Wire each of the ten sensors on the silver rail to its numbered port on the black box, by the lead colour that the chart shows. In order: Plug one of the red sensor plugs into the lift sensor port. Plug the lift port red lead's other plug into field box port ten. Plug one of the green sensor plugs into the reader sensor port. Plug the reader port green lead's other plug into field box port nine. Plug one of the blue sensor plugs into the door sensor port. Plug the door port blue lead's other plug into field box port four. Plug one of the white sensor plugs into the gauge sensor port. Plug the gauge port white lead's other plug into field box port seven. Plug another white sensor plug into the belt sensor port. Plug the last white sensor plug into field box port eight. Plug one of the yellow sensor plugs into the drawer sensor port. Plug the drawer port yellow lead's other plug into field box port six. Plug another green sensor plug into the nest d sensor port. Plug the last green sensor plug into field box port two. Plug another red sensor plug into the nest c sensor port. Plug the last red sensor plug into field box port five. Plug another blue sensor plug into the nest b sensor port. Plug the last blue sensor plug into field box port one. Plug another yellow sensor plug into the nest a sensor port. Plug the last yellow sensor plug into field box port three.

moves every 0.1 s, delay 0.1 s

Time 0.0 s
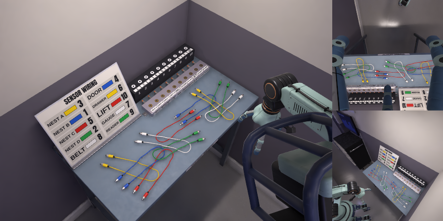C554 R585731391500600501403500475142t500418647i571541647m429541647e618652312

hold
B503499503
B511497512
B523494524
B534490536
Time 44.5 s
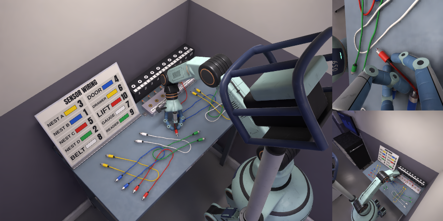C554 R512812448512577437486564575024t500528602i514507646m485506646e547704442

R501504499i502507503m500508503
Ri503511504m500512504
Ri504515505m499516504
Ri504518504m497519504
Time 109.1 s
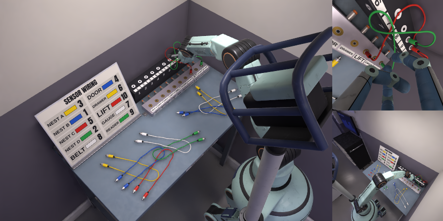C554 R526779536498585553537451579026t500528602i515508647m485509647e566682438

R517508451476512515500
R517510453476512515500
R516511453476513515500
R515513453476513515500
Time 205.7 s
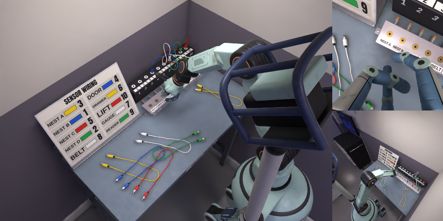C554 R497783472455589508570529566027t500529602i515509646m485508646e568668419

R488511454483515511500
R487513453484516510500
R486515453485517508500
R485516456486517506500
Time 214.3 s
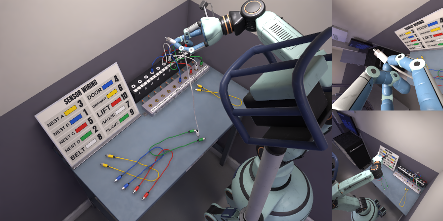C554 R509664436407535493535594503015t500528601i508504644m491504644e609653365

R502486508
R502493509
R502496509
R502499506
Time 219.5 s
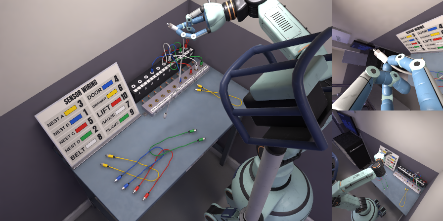C554 R510655442407535493535594503015t500528601i508504644m491504644e605652369

hold
hold
hold
hold
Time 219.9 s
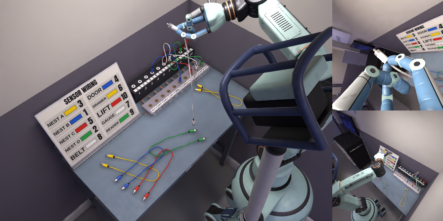C554 R510655442407535493535594503015t500528601i508504644m491504644e605652369

hold
hold
hold
hold
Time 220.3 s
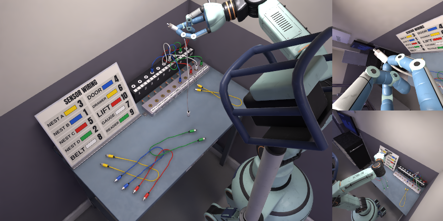C554 R510655442407535493535594503015t500528601i508504644m491504644e605652369

hold
hold
hold
hold
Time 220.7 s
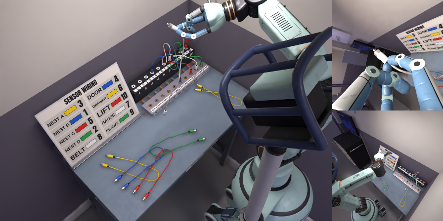C554 R510655442407535493535594503015t500528601i508504644m491504644e605652369

hold
hold
hold
hold
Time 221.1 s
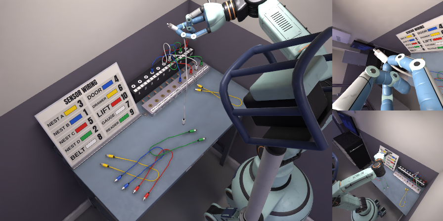C554 R510655442407535493535594503015t500528601i508504644m491504644e605652369

hold
hold
hold
hold
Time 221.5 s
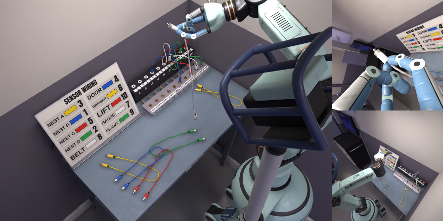C554 R510655442407535493535594503015t500528601i508504644m491504644e605652369

hold
hold
hold
hold
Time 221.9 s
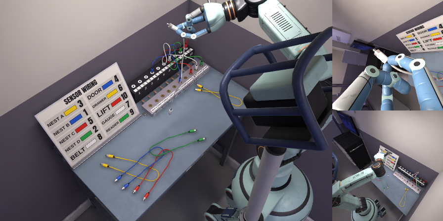C554 R510655442407535493535594503015t500528601i508504644m491504644e605652369

hold
hold
hold
hold
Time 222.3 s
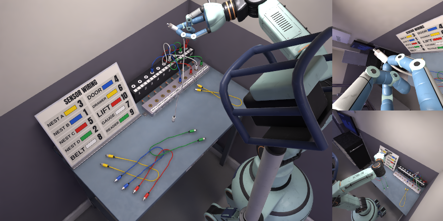C554 R510655442407535493535594503015t500528601i508504644m491504644e605652369

hold
hold
hold
hold
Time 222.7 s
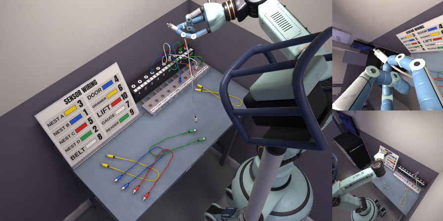C554 R510655442407535493535594503015t500528601i508504644m491504644e605652369

hold
hold
hold
hold
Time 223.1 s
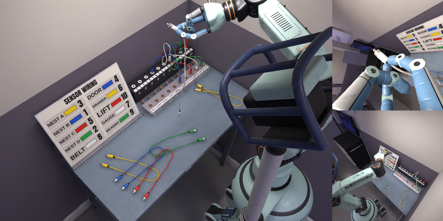C554 R510655442407535493535594503015t500528601i508504644m491504644e605652369

hold
hold
hold
hold
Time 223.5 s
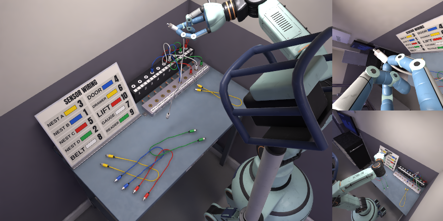C554 R510655442407535493535594503015t500528601i508504644m491504644e605652369

hold
hold
hold
hold
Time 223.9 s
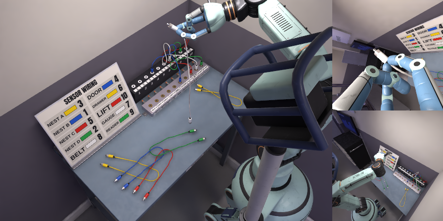C554 R510655442407535493535594503015t500528601i508504644m491504644e605652369

hold
hold
hold
hold
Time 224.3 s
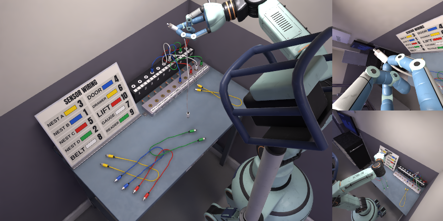C554 R510655442407535493535594503015t500528601i508504644m491504644e605652369

hold
hold
hold
hold
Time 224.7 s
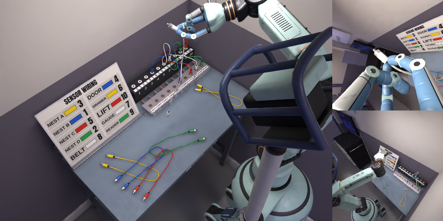C554 R510655442407535493535594503015t500528601i508504644m491504644e605652369

hold
hold
hold
hold
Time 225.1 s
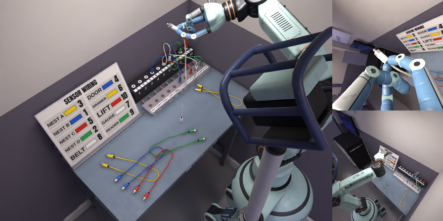C554 R510655442407535493535594503015t500528601i508504644m491504644e605652369

hold
hold
hold
hold
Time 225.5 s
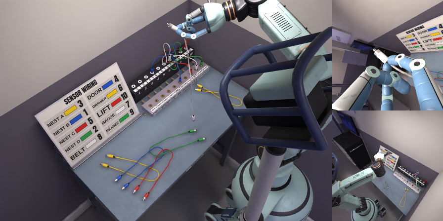C554 R510655442407535493535594503015t500528601i508504644m491504644e605652369

hold
hold
hold
hold
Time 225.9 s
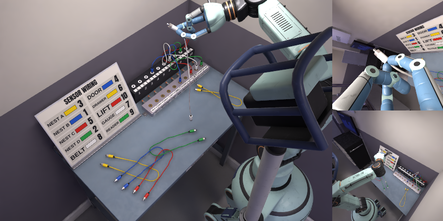C554 R510655442407535493535594503015t500528601i508504644m491504644e605652369

hold
hold
hold
hold
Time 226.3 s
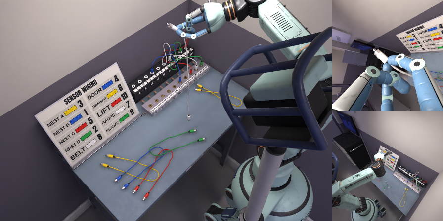C554 R510655442407535493535594503015t500528601i508504644m491504644e605652369

hold
hold
hold
hold
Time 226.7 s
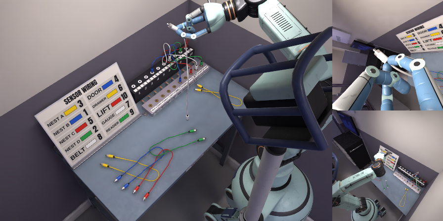C554 R510655442407535493535594503015t500528601i508504644m491504644e605652369

hold
hold
hold
hold
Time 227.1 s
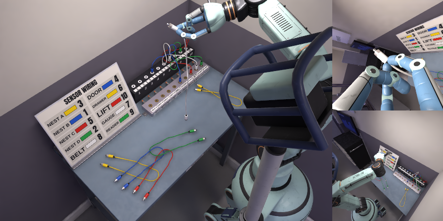C554 R510655442407535493535594503015t500528601i508504644m491504644e605652369

hold
hold
hold
hold
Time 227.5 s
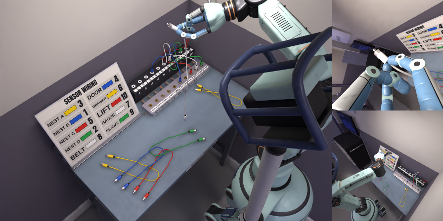C554 R510655442407535493535594503015t500528601i508504644m491504644e605652369

hold
hold
hold
hold
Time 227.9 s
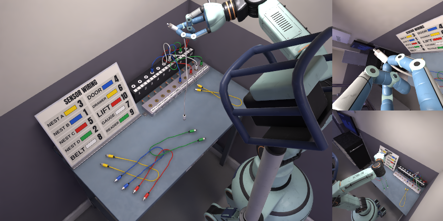C554 R510655442407535493535594503015t500528601i508504644m491504644e605652369

hold
hold
hold
hold
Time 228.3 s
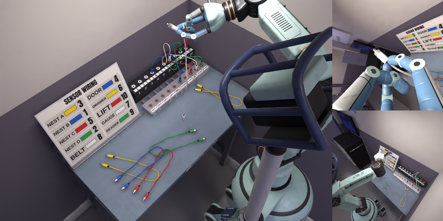C554 R510655442407535493535594503015t500528601i508504644m491504644e605652369

hold
hold
hold
hold
